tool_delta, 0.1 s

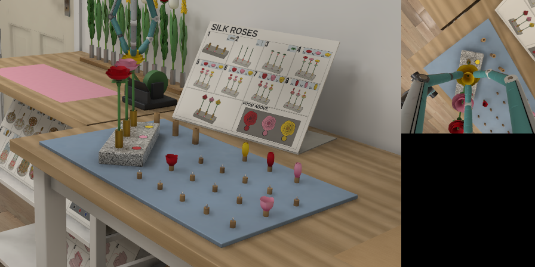R -149 283 1564, 0 100 0, 91 0 -43, 24, tips 0 -18 199, 16 9 199, -16 9 200. Base. Camera 515, 1 30 95, 100 -5 0

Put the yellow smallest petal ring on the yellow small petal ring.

R500500500500500500501t500499500i501500500m499501500 B500500500
